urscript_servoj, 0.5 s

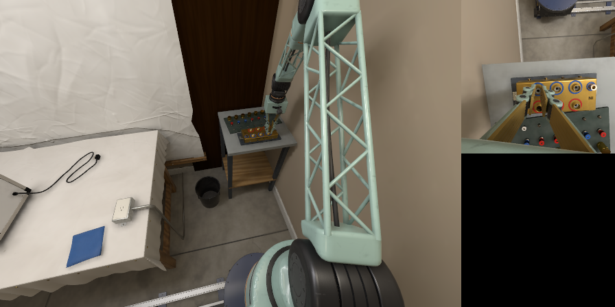R joints 17 55 92 0 33 -5, 845 -243 84, 0 0 -100, 20 98 0, 14. Torso joints 254. Camera 55 194 859, 63 -13 -77, -20 -98 0
servoj([0.2907, 0.9664, 1.6079, 0.0029, 0.5681, -0.0914])
rq_move(234)
set_torso([0.254])

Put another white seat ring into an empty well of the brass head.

rq_move(217)
